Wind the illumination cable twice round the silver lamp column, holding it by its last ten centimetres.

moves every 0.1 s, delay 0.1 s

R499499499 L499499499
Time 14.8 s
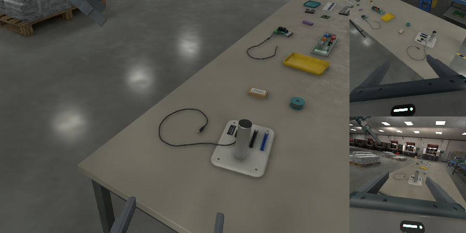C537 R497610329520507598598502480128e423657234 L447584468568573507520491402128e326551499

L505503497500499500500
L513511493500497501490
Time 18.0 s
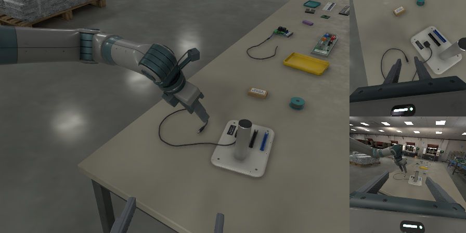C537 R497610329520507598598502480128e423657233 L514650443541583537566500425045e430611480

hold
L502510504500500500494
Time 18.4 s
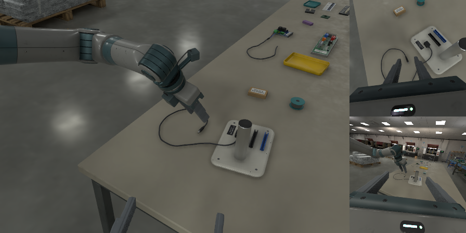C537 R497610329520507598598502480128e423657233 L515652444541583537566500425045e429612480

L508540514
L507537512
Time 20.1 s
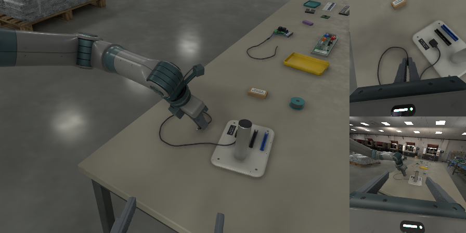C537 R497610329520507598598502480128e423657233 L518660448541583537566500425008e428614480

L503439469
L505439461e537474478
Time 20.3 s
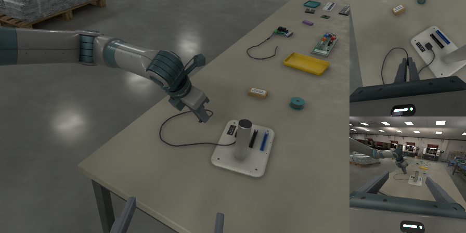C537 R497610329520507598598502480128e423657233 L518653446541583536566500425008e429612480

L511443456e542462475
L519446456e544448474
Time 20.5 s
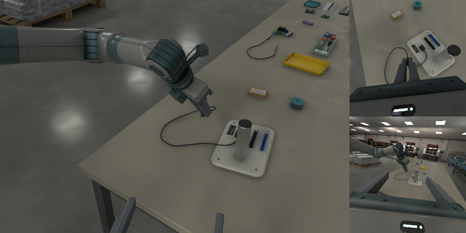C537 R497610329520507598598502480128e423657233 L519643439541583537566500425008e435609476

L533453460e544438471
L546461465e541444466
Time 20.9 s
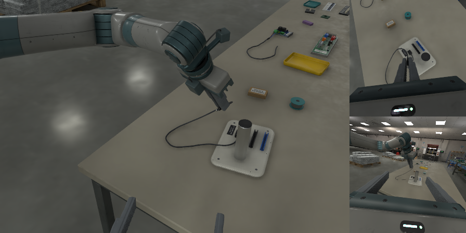C537 R497610329520507598598502480128e423657233 L531629426540584537567501426008e449591467

L563499470
L559509465
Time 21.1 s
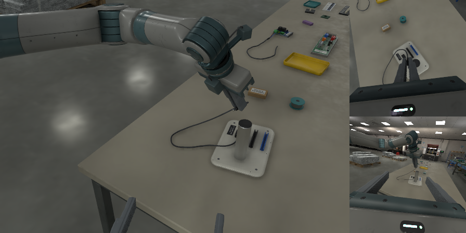C537 R497610329520507598598502480128e423657233 L541627422540584537567501426008e455586460

L548520456500502498500
L536527448500504498500
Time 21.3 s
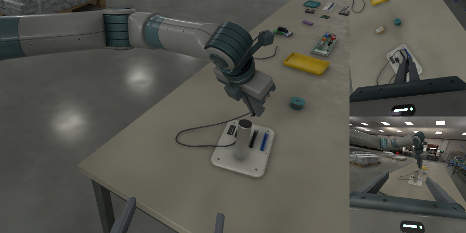C537 R497610329520507598598502480128e423657233 L551628416540584537567501426008e461585450

L517531443500509498500
L498531443500515498500
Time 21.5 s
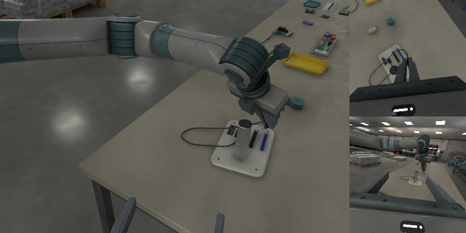C537 R497610328520507598598502480128e423657233 L557633408541584536566501424008e465586441

L476526452500520498500
L458521463500523498500
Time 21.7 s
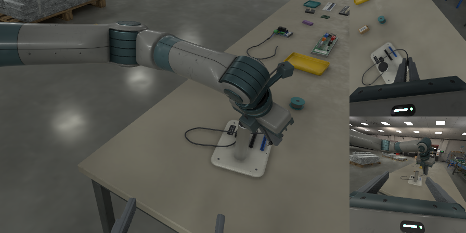C537 R497610328520507598598502480128e423657233 L557638398545583533559500419008e466589436

L449514475500525499500
L445511484500526501500
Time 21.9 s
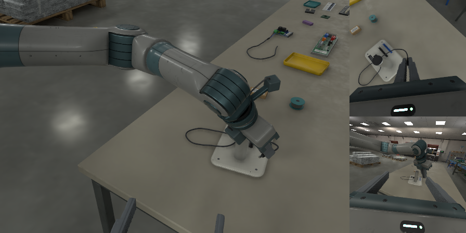C537 R497610328520507598598502480128e423657233 L550641392550582527548500412008e465593439

L444507496500526502500
L442505508499525502500
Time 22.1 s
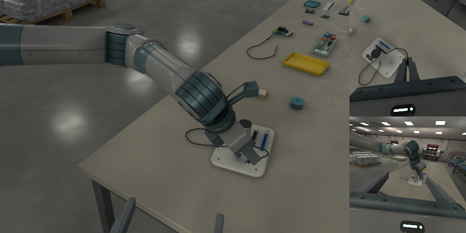C537 R497610328520507598598502480128e423657233 L542643389554582520534500406008e461595446

L442502524499523502500e459508562
L443501537499520503500
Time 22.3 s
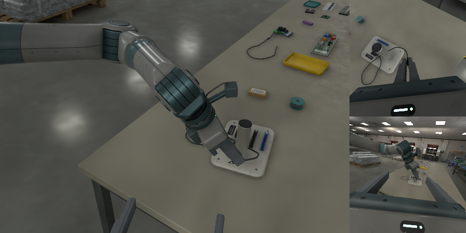C537 R497610328520507598598502480128e423657233 L533643390555582512521500402008e457596454

L451501547500514503500
L462500550500508503500
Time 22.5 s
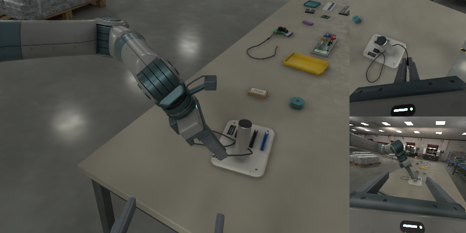C537 R497610328520507598598502480128e423657233 L523643396555583506510500400008e449597465

L476500538
hold
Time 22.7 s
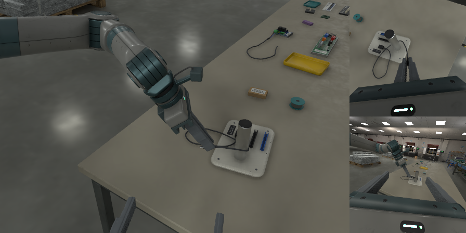C537 R497610329520507598598502480128e422657233 L517644406554584503505500400008e439596477

L495499508
hold
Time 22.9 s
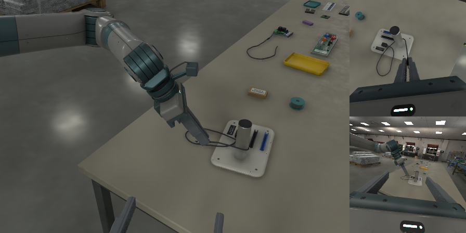C537 R497610329520507598598502480128e422657233 L516644408554584503505500400008e437596479

hold
hold
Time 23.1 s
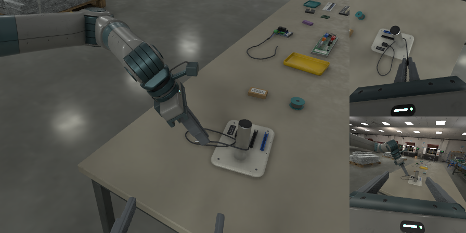C537 R497610328520507598598502480128e423657233 L516644408554584503505500400008e437596479

L497499520500496500500
L496499541500493500500
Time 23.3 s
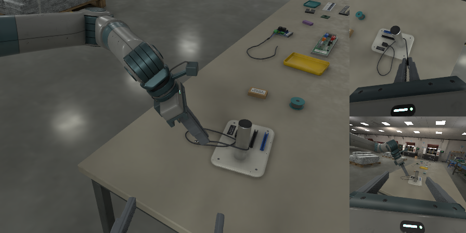C537 R497610329520507598598502480128e423657233 L516644408554584503505500400008e437596479

L501499561500490499500
L510499570500488499500
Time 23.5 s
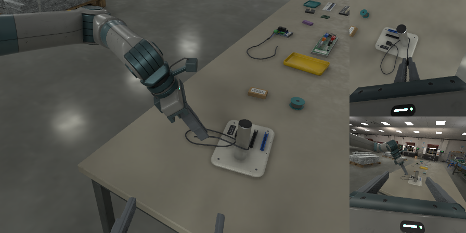C537 R497610328520507598598502480128e423657233 L515644415553584506510500400008e434595481

L524499569500488498500
L537499563501490497500
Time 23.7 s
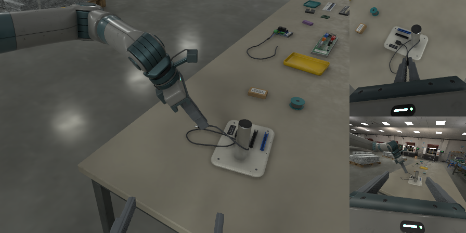C537 R497610329520507598598502480128e423657233 L517644427553584509516500401008e429594486

L550498553501492496500
L560498541502495496500
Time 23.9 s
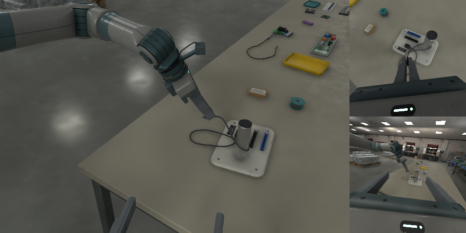C537 R497610329520507598598502480128e422657233 L525644439554583512523500403008e426594488

L568497527501498496500
L572497513502501496500
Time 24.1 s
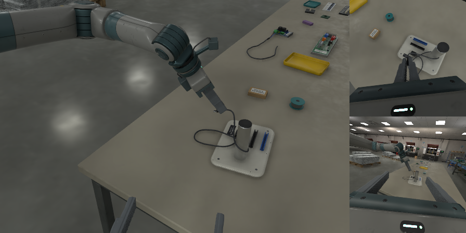C537 R497610329520507598598502480128e422657233 L533644444554583514524500403008e428594487

L573497496501503495500
L572497483502505494500
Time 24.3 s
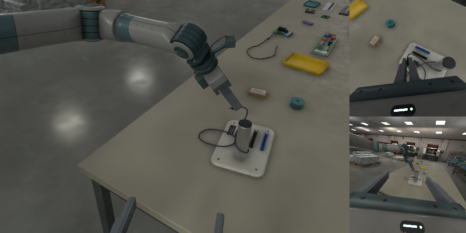C537 R497610329520507598598502480128e423657233 L545644446556582514524500403008e433594483

L570497471502506493500
L568497463502507493500
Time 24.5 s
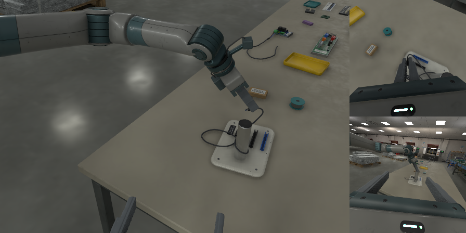C537 R497610329520507598598502480128e423657233 L557644444558581512521500402008e440594476

L565496456502507492500
L562496451501507492500
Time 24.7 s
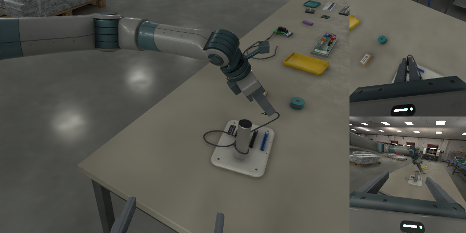C537 R497610329520507598598502480128e423657233 L571644436562578510517500401008e451595464

L556497445501508492500
L550497439501509493500
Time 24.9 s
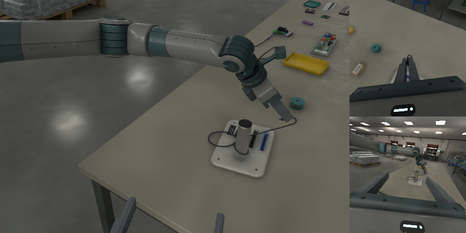C537 R497610329520507598598502480128e422657233 L580644428565576508513500401008e457595454

L540497433501509494500
L532496428501509495500
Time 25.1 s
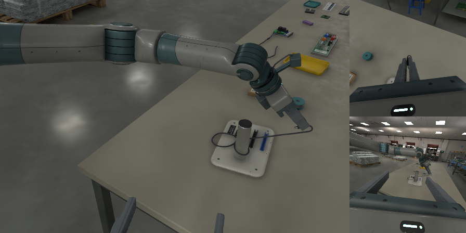C537 R497610329520507598598502480128e422657233 L586644421567574506509500400008e459595450

L520497423501509496500
L511497421500510498500
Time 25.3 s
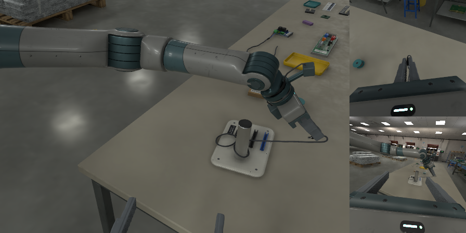C537 R497610328520507598598502480128e422657233 L592643407569572502503500400008e465595436

L498498422500510499500e513498460
L488498424500510500500
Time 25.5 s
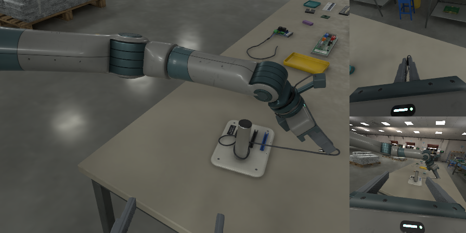C537 R497610328520507598598502480128e422657233 L593643397570572499498500400008e467595432

L475498427500510501500
L465498431500510503500
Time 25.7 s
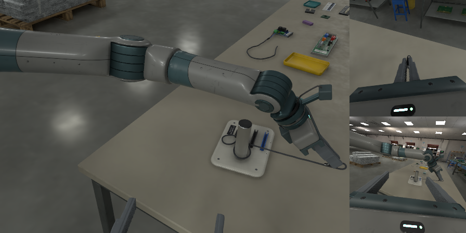C537 R497610328520507598598502480128e422657233 L592643385570572496493501400008e468594427

L454497439500509505500
L445495448500508506500
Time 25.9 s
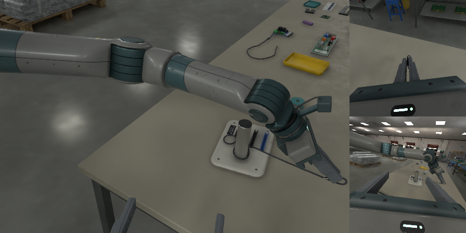C537 R497610328520507598598502480128e422657233 L586643373568573492488501401008e468595426

L437492459500507507500
L431488471501506508500
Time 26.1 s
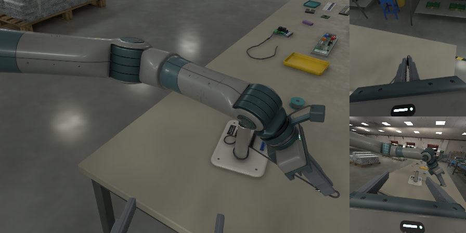C537 R497610328520507598598502480128e422657233 L577642365566575490484501401008e468595426

L428483485501505508500
L427478498501503507500
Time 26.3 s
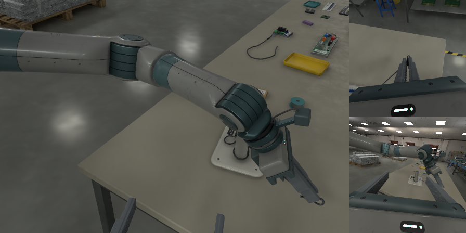C537 R497610328520507598598502480128e422657233 L566640360563577488480500402008e467595430

L428474510501501506500
L430473519501500505500
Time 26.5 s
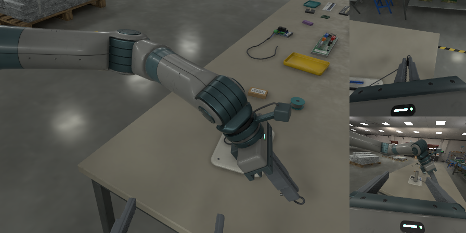C537 R497610328520507598598502480128e422657233 L555637359560579487478500402008e466594435

L430476524501499505500
L429483524501499505500
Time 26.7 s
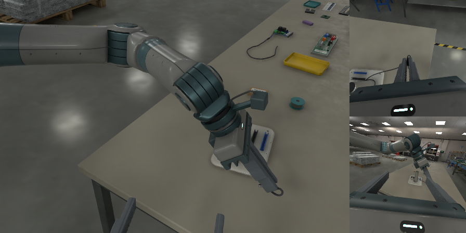C537 R497610328520507598598502480128e422657233 L544633362558580487479500402008e464592442

L427495520501499505500
L426506516501500505500
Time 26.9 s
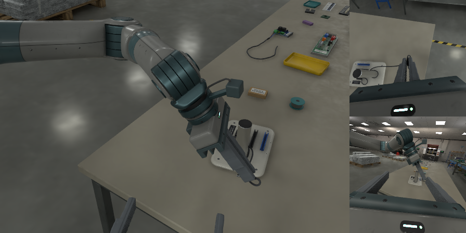C537 R497610328520507598598502480128e423657233 L532630366557582488479500402008e461591448

L426517514501501505500
L427522514501501505500
